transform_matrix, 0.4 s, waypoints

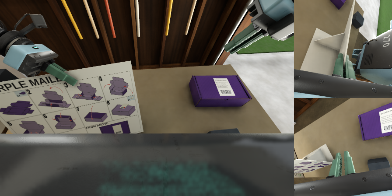R 420 -240 1213, 25 35 -90, 0 -93 -36, 9. L 359 224 1145, -19 -71 -68, -85 -23 48, 3. Base. Head 0 56. Camera 123 0 1400, 56 0 -83, 0 -100 0
right matrix: 0.967 0.003 0.253 0.420 -0.088 -0.933 0.349 -0.240 0.237 -0.360 -0.902 1.213; gripper: 0.009
left matrix: 0.492 -0.850 -0.190 0.359 -0.666 -0.226 -0.711 0.224 0.562 0.476 -0.677 1.145; gripper: 0.003
base: 0.000 0.000 0.000
head: -0.001 0.977

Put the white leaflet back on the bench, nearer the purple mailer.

right matrix: 0.967 0.003 0.253 0.420 -0.088 -0.933 0.350 -0.240 0.237 -0.361 -0.902 1.213
left matrix: 0.256 -0.881 -0.399 0.364 -0.788 0.049 -0.613 0.132 0.560 0.471 -0.682 1.136; gripper: 0.000
head: 0.000 0.977
